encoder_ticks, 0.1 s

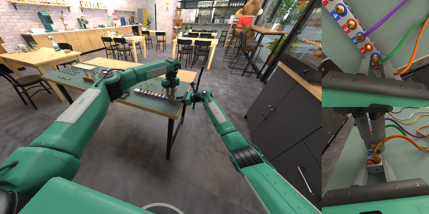R joints 57 4 -36 57 -91 65 -61, 768 90 20, 12 92 -38, 99 -13 0, 35. L joints 94 14 -94 50 -85 90 75, 779 130 50, 0 0 -100, 63 -77 0, 25. Torso joints 475. Camera 139 23 473, 74 20 -64, 26 -97 0
2695,2089,1638,2694,1011,2784,1359,35,3121,2213,976,2620,1084,3070,2902,25,475

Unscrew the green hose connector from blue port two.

2696,2089,1638,2692,1012,2787,1358,24,3120,2213,976,2622,1084,3071,2908,30,475
